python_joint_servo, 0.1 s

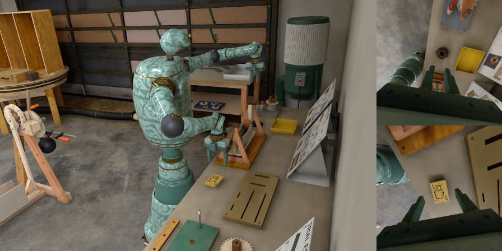R joints 76 72 -99 133 93 -89 24, 309 -293 110, 1 0 -100, 91 -41 1, 74. L joints 96 60 -80 83 134 -127 -38, 499 410 306, 0 0 -100, 96 -28 0, 24. Torso joints 406. Base. Camera 437 -1552 872, -19 89 -41, 98 17 -7
right.servo_j([1.331, 1.256, -1.732, 2.315, 1.627, -1.550, 0.425])
right.gripper.move(0.074)
left.servo_j([1.667, 1.040, -1.388, 1.455, 2.342, -2.216, -0.658])
left.gripper.move(0.024)
torso.move(0.406)
base.move(0.000, 0.000, 0.000)

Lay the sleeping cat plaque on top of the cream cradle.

right.servo_j([1.238, 1.303, -1.758, 2.276, 1.493, -1.443, 0.347])
left.servo_j([1.667, 1.039, -1.388, 1.453, 2.341, -2.216, -0.659])
